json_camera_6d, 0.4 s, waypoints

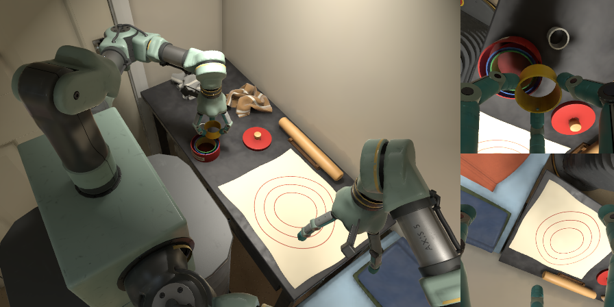R 227 161 686, -2 60 80, -55 -67 50, 142, tips 0 -82 147, 71 41 147, -71 41 147. L -56 -84 1076, -2 60 80, -7 -80 60, 49, tips 0 34 146, 27 -16 146, -28 -16 146. Base. Camera 1732, 2 -60 -80
{"right": {"position": [0.227, 0.161, 0.686], "rotation": [-0.836, 0.428, -0.344, -0.549, -0.672, 0.497], "gripper": 0.142, "thumb": [0.000, -0.082, 0.147], "index": [0.071, 0.041, 0.147], "middle": [-0.071, 0.041, 0.147]}, "left": {"position": [-0.056, -0.084, 1.076], "rotation": [-0.997, 0.048, -0.055, -0.071, -0.799, 0.597], "gripper": 0.049, "thumb": [0.000, 0.034, 0.146], "index": [0.027, -0.016, 0.146], "middle": [-0.028, -0.016, 0.146]}, "base": [0.000, 0.000, 0.000]}

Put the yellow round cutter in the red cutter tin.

{"right": {"position": [0.227, 0.161, 0.686], "rotation": [-0.836, 0.428, -0.344, -0.549, -0.672, 0.497], "gripper": 0.142, "thumb": [0.000, -0.082, 0.147], "index": [0.071, 0.041, 0.147], "middle": [-0.071, 0.041, 0.147]}, "left": {"position": [-0.072, -0.056, 1.054], "rotation": [-0.998, 0.039, -0.053, -0.063, -0.794, 0.604], "gripper": 0.034, "thumb": [0.000, 0.028, 0.144], "index": [0.019, -0.010, 0.143], "middle": [-0.019, -0.010, 0.143]}, "base": [0.000, 0.000, 0.000]}
